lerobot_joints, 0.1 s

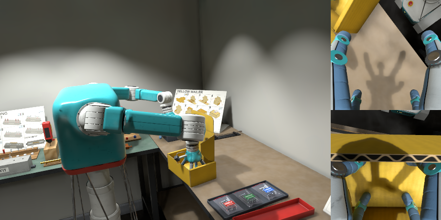R joints 75 33 -92 91 80 -68 19, 436 -108 835, 0 0 -100, 56 83 0, 82, tips 0 -47 123, 47 0 123, 0 48 123, -46 0 123. L joints 60 56 -61 111 84 -74 69, 428 168 946, 4 -30 -95, -100 -9 -1, 126, tips 0 73 123, 72 0 123, 0 -73 123, -73 0 123. Torso joints 491. Base. Camera 27 -1158 1461, 26 93 -26, 95 -29 -8
{"right_j1.pos": 75.4, "right_j2.pos": 33.2, "right_j3.pos": -91.5, "right_j4.pos": 90.7, "right_j5.pos": 79.7, "right_j6.pos": -67.8, "right_j7.pos": 18.9, "right_grip.pos": 65, "right_thumb_x.pos": 0.0, "right_thumb_y.pos": -46.9, "right_thumb_z.pos": 123.3, "right_index_x.pos": 47.0, "right_index_y.pos": 0.0, "right_index_z.pos": 122.9, "right_middle_x.pos": 0.0, "right_middle_y.pos": 48.4, "right_middle_z.pos": 123.0, "right_ring_x.pos": -46.5, "right_ring_y.pos": 0.0, "right_ring_z.pos": 122.8, "left_j1.pos": 59.9, "left_j2.pos": 55.6, "left_j3.pos": -60.8, "left_j4.pos": 110.7, "left_j5.pos": 83.6, "left_j6.pos": -73.6, "left_j7.pos": 69.1, "left_grip.pos": 100, "left_thumb_x.pos": 0.0, "left_thumb_y.pos": 73.1, "left_thumb_z.pos": 122.7, "left_index_x.pos": 72.1, "left_index_y.pos": 0.0, "left_index_z.pos": 123.3, "left_middle_x.pos": 0.0, "left_middle_y.pos": -73.1, "left_middle_z.pos": 123.0, "left_ring_x.pos": -72.7, "left_ring_y.pos": 0.0, "left_ring_z.pos": 122.7, "t1.pos": 490.9, "forward.pos": 0.0, "left.pos": 0.0, "turn_left.pos": 0.0}

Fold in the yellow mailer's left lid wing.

{"right_j1.pos": 74.8, "right_j2.pos": 32.4, "right_j3.pos": -92.1, "right_j4.pos": 89.5, "right_j5.pos": 79.2, "right_j6.pos": -67.5, "right_j7.pos": 18.8, "right_grip.pos": 66, "right_thumb_x.pos": 0.0, "right_thumb_y.pos": -46.5, "right_thumb_z.pos": 123.8, "right_index_x.pos": 47.6, "right_index_y.pos": 0.0, "right_index_z.pos": 124.1, "right_middle_x.pos": 0.0, "right_middle_y.pos": 50.0, "right_middle_z.pos": 123.5, "right_ring_x.pos": -51.0, "right_ring_y.pos": 0.0, "right_ring_z.pos": 123.3, "left_j1.pos": 59.1, "left_j2.pos": 56.3, "left_j3.pos": -58.9, "left_j4.pos": 102.5, "left_j5.pos": 87.0, "left_j6.pos": -72.4, "left_j7.pos": 64.0, "left_grip.pos": 100, "left_thumb_x.pos": 0.0, "left_thumb_y.pos": 73.0, "left_thumb_z.pos": 122.8, "left_index_x.pos": 72.4, "left_index_y.pos": 0.0, "left_index_z.pos": 123.2, "left_middle_x.pos": 0.0, "left_middle_y.pos": -73.0, "left_middle_z.pos": 123.1, "left_ring_x.pos": -72.8, "left_ring_y.pos": 0.0, "left_ring_z.pos": 122.7, "t1.pos": 490.4, "forward.pos": 0.0, "left.pos": 0.0, "turn_left.pos": 0.0}
